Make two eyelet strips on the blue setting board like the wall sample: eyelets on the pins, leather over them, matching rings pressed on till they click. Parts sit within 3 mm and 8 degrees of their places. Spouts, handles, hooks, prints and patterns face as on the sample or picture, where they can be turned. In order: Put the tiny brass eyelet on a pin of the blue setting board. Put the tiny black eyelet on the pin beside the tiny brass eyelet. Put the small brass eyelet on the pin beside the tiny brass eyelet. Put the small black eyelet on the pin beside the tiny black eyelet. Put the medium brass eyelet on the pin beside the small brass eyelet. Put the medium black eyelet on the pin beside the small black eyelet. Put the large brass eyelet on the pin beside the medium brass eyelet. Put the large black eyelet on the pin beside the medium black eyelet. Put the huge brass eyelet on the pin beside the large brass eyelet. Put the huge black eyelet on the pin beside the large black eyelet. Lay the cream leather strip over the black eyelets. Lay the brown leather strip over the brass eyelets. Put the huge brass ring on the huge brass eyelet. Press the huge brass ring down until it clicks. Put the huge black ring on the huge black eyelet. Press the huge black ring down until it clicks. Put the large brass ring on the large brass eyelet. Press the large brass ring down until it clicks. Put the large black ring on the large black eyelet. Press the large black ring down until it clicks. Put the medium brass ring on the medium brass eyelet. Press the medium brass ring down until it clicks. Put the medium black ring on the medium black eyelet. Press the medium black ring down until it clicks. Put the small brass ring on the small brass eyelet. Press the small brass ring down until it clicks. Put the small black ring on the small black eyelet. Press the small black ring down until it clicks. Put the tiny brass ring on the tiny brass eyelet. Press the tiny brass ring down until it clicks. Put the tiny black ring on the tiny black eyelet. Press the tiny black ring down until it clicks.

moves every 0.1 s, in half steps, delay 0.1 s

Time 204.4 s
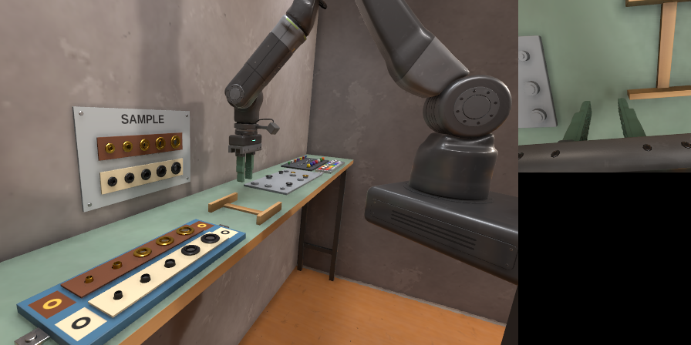C512 R495549444500600500454500411036e537414414

R548498618
R546498618
R546500616
R547500612
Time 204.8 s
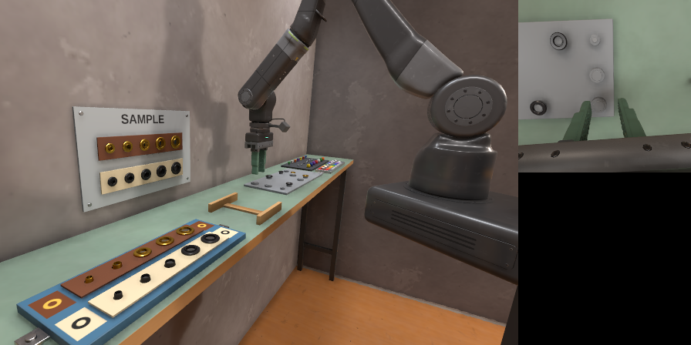C512 R505549470500600500454500411036e542416430

R541506597
R532514579
R519522547
R509524518
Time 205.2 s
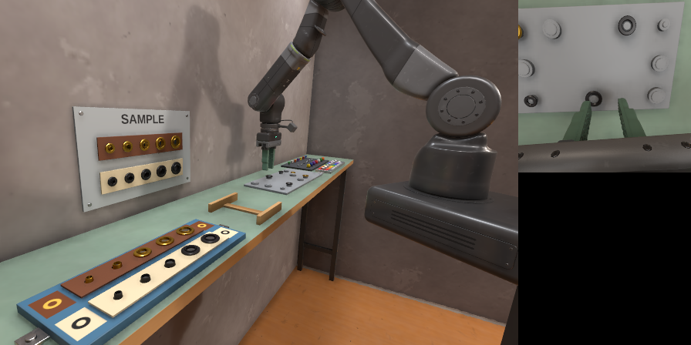C512 R513551491500600500454500411036e546420443

R502514501
R502504499
hold
hold
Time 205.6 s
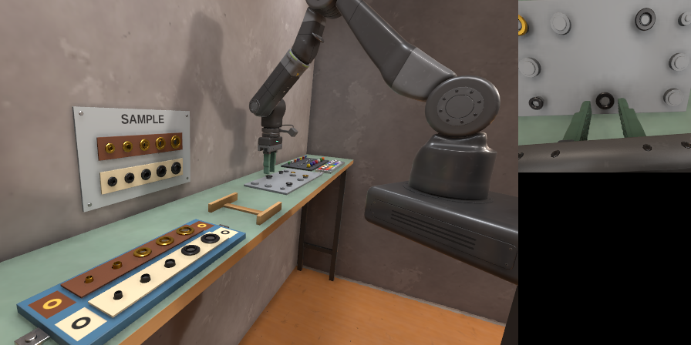C512 R514555494500600500454500411036e545423446

hold
hold
R501498498
hold
R501498498
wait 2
R504504499
R504510499
R504512499
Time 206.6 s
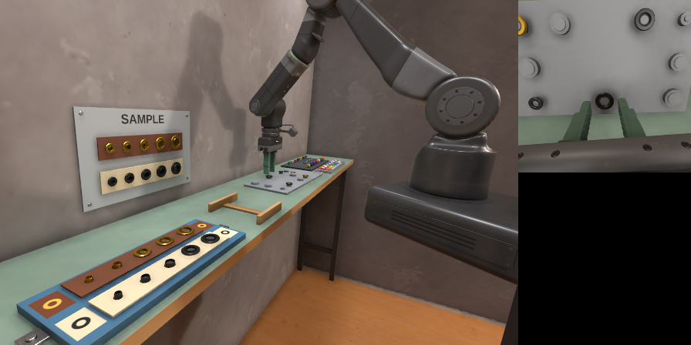C512 R514555493500600500454500411036e545423446

R502512499
R502510499
hold
hold
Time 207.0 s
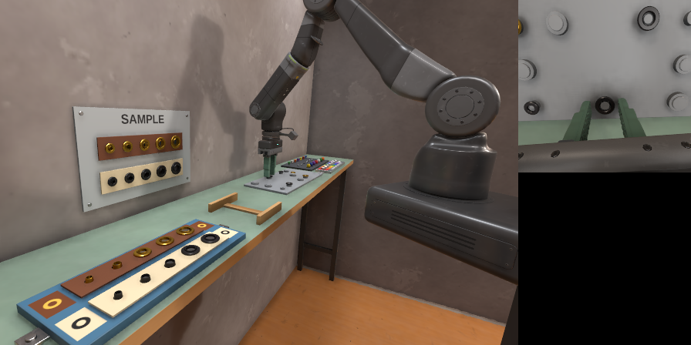C512 R514558493500600500454500411036e544424447

R501500498
hold
hold
R502498499501500502464
hold
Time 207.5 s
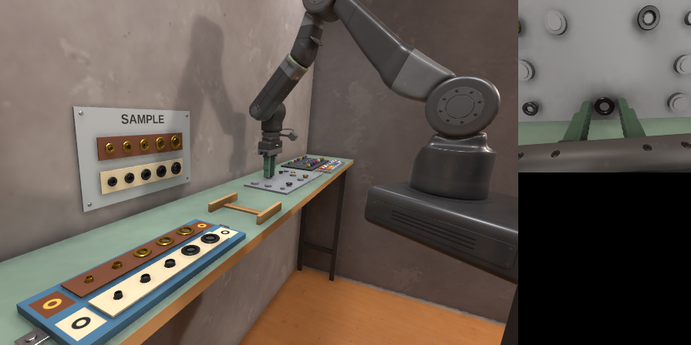C512 R514558493500600500454500411036e544425447

R502498499500500500500
hold
hold
hold
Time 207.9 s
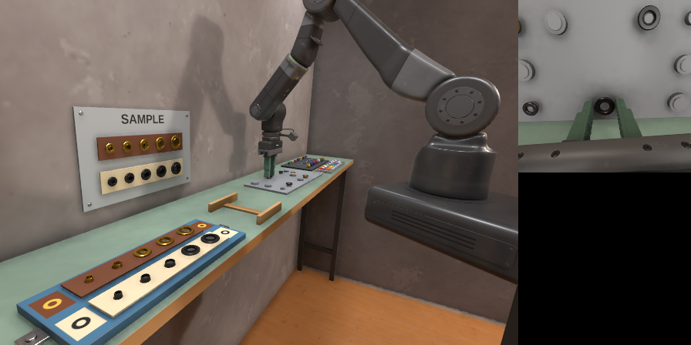C512 R514558493500600500454500411026e544425447

R502496499
R502484499
R500468492
R492460463
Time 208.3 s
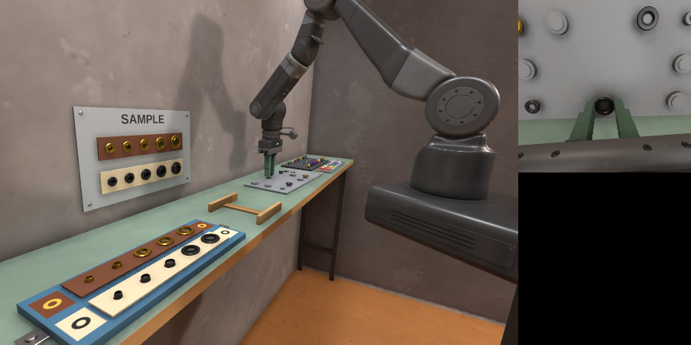C512 R514556493500600500454500411026e544424446

R481460430
R473472402
R469488384
R468498374
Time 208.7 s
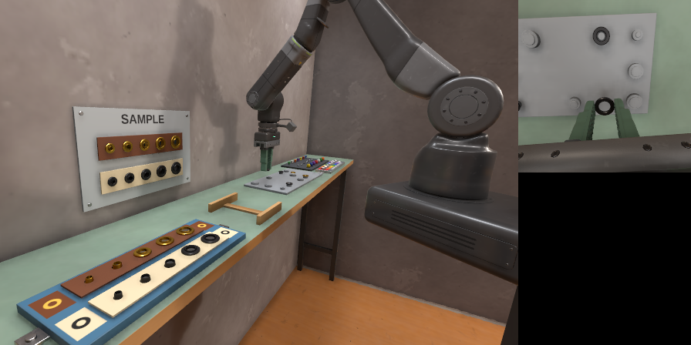C512 R510549477500600501454501411026e545417436

R466498374
R468498374
R466498374
R466500374
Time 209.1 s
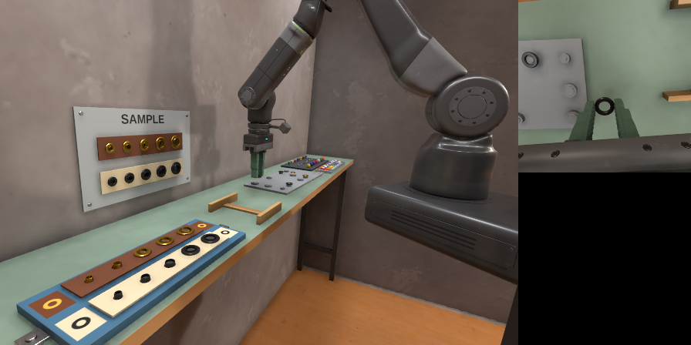C512 R502549450500600501454501411026e541413420

R468500374
R468498374
R467498376
R467498376
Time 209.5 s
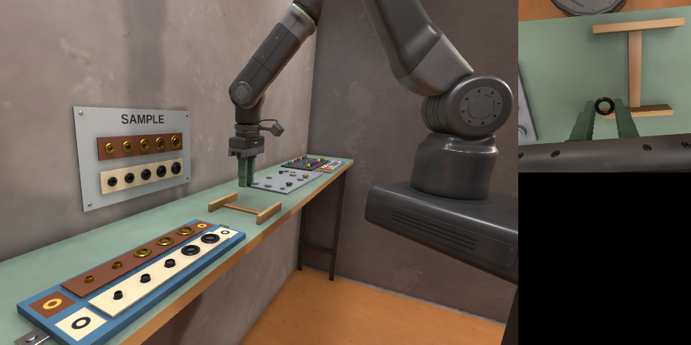C512 R495549423500600501454501411026e538411403

R466500374
R466500374
R467500376
R467498376
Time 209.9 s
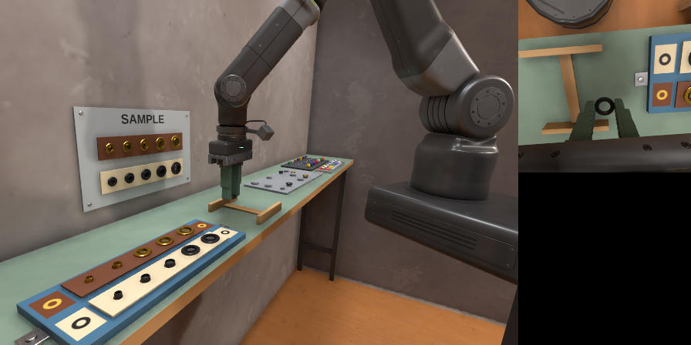C512 R487550396500600501454501411026e536413387

R467498376
R466498374
R467500376
R465500377
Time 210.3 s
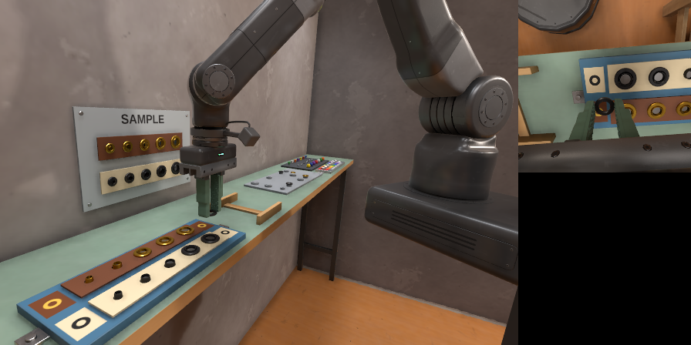C512 R480549369500600501454501411026e535416371

R468502382
R472506398
R478512419
R487520452
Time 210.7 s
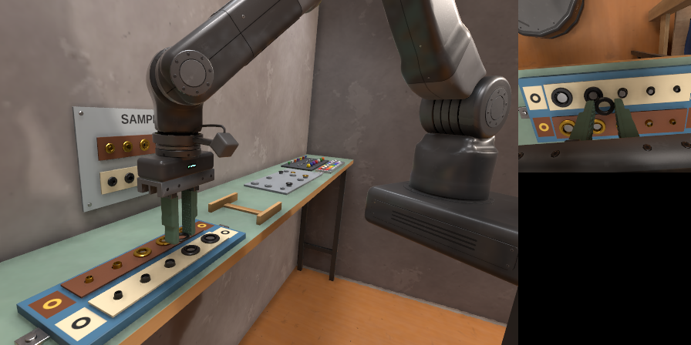C512 R473551345500600501454501411026e534422358

R494524479
R499516496
hold
hold
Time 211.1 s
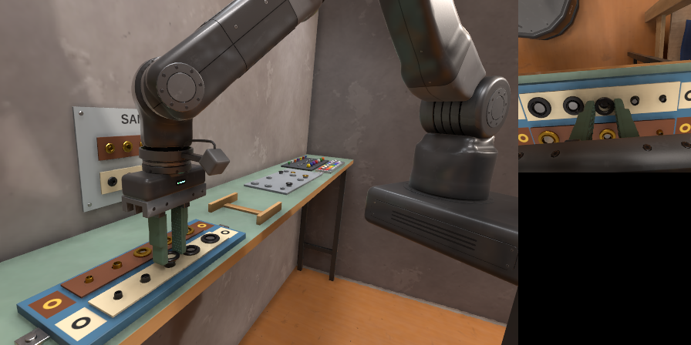C512 R472555340500600500454500411026e532427354

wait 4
R501500504
hold
hold
hold
R500502500
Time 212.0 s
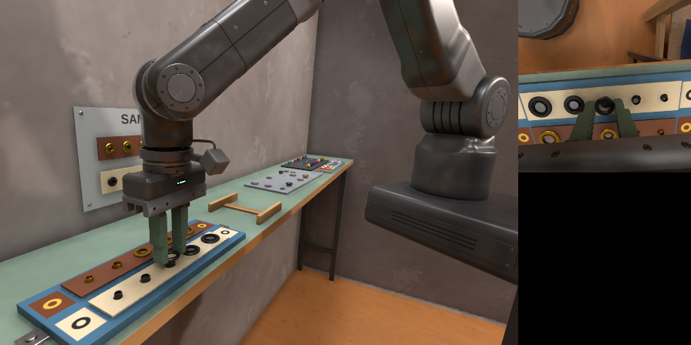C512 R472555341500600500454500411026e532427354

R500508500
R500510500
R501510502
R501506502
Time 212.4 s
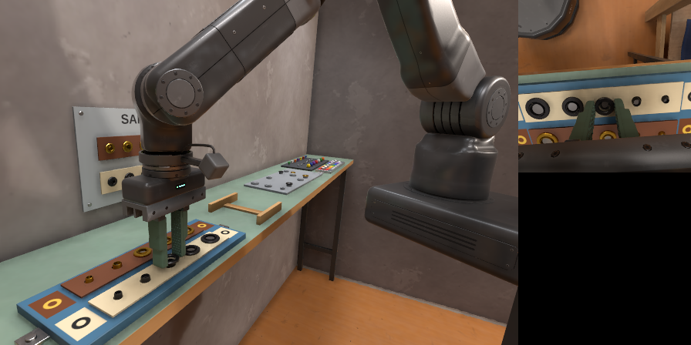C512 R472556341500600500454500411026e531428353

hold
R502500499
hold
hold
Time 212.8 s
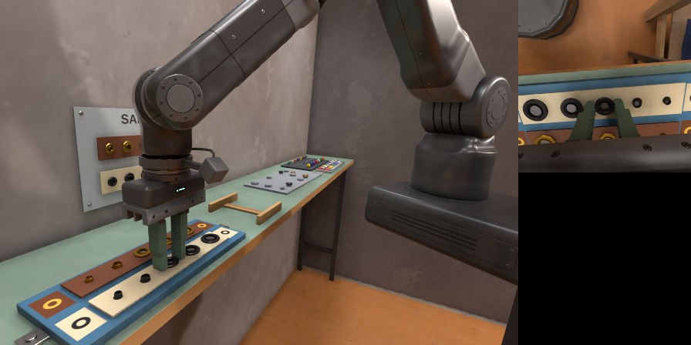C512 R472557341500600500454500411026e531428353

R501500502
R501500502500500500510
R501500502500500500507
hold
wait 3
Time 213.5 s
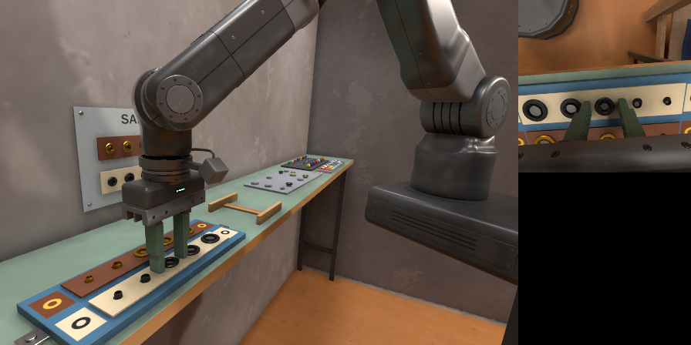C512 R471557341500600500454500411033e531428353

hold
R502494501
R501492502
R501492502
R501492502
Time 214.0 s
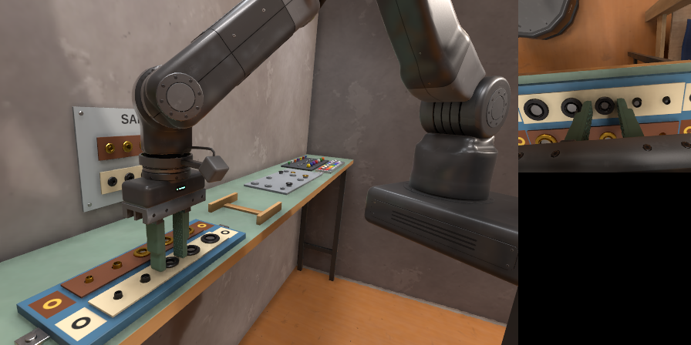C512 R472557341500600500454500411033e531428353

hold
hold
hold
R501500502500500500485
hold
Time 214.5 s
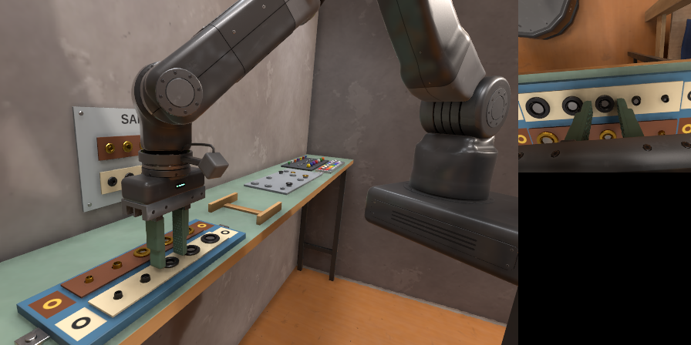C512 R471556341500600500454500411033e532427354

hold
hold
hold
hold
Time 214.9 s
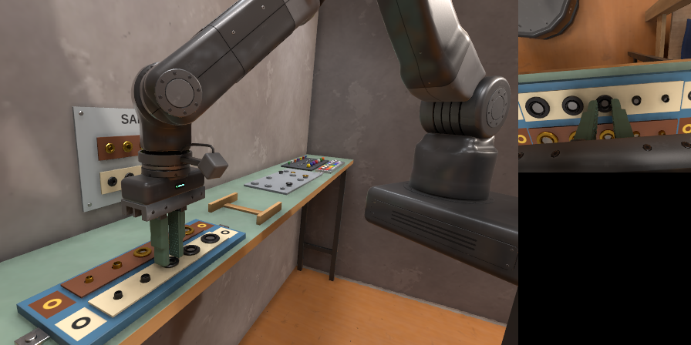C512 R471556341500600500454500411018e531428354

R502502499
R502506499
R502512501
R502518501
R502524501
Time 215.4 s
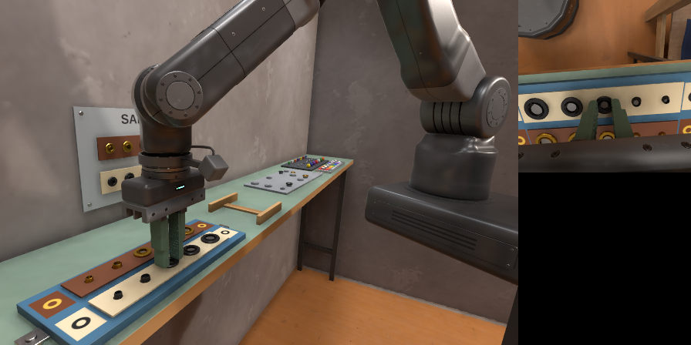C512 R471557341500600500454500411018e531428353

R502532501
R502534501
R502534501
R501528502
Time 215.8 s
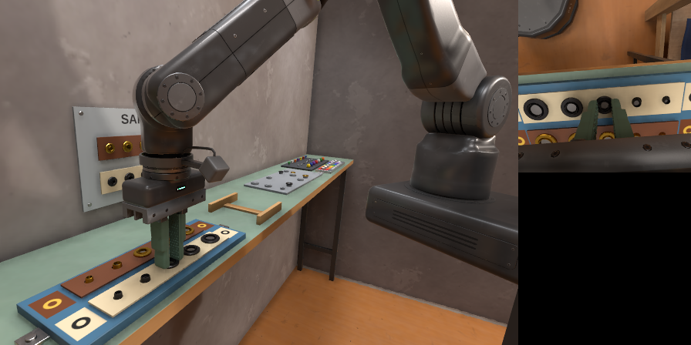C512 R471557341500600500454500411018e531429353

R501520502
R501512502
R502506501
R502504501
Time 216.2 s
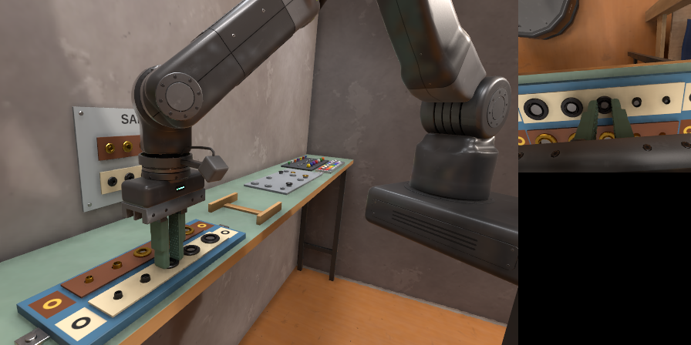C512 R471557341500600500454501411018e531429353

R502502501
hold
hold
R502488501500500500514
R505474509
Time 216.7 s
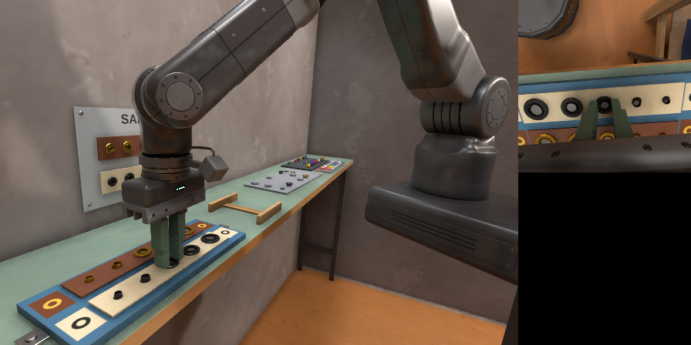C512 R472557341500600500454500411018e531428353

R516464535
R532466564
R545478591
R551490606
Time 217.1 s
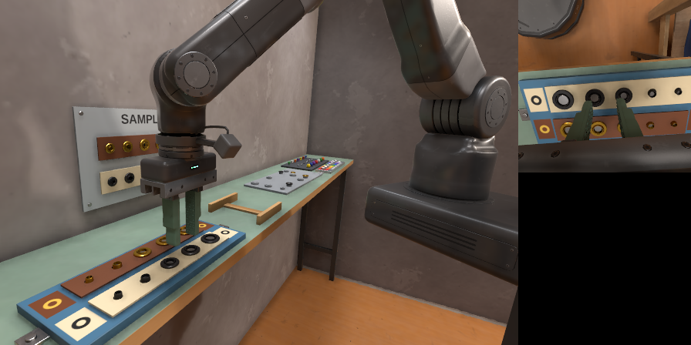C512 R476550350500600500454500411032e535422358

R555498613
R555500613
R555500613
R555498613
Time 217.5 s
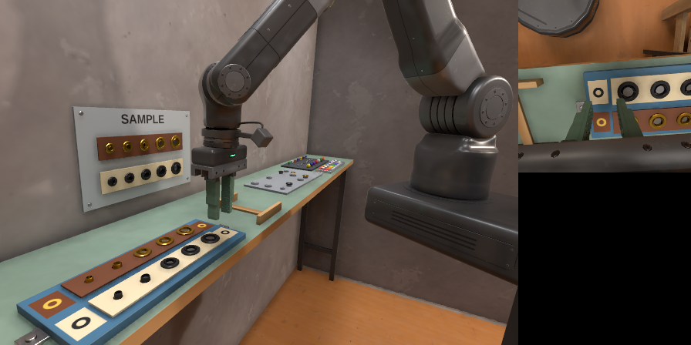C512 R487550374500600500454500411032e538414371

R557498613
R557500613
R555500613
R555500613
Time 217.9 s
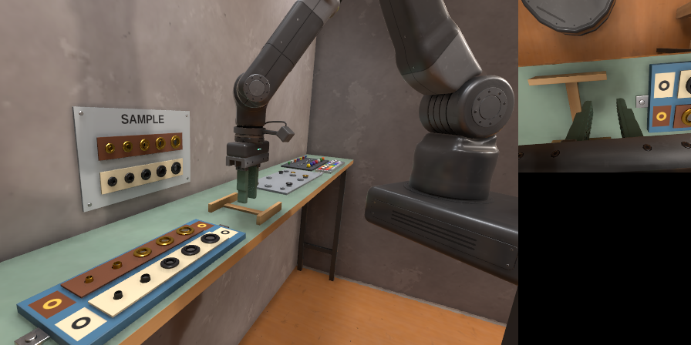C512 R499550398500600500454500411032e540409384

R555498613
R557498613
R555500613
R555500613
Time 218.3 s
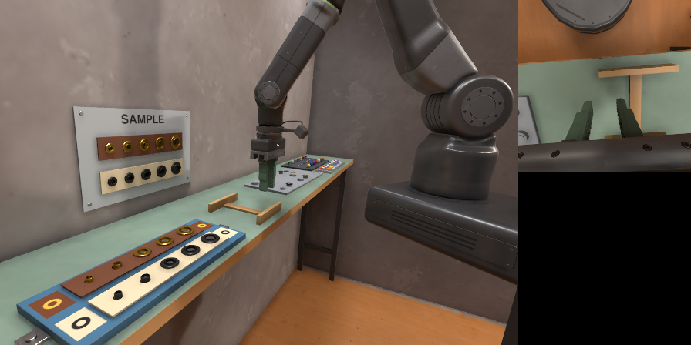C512 R511549422500600500454500411032e543407400

R555498613
R555498613
R555498613
R555500613
